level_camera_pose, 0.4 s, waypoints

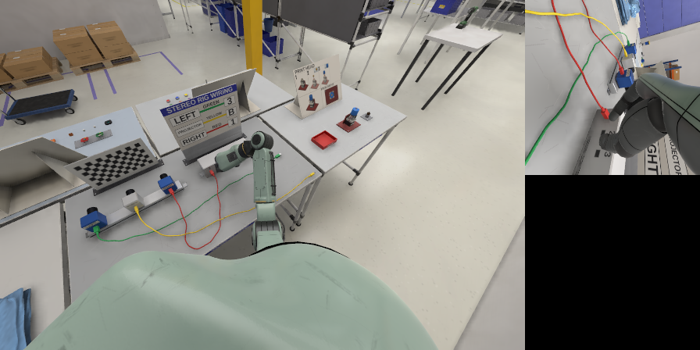R -180 657 526, -36 81 47, -85 -7 -53, 15, tips 20 32 149, 20 80 150, 8 53 87, -13 48 79. Base. Head 34 54. Camera 748, 0 81 59, 100 0 0
R455664382464581547415493447015t500500500i500500500m500500500r500500500 B500500500 E500500

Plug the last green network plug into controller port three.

R475662390488581557401494487015t500499500m500500502
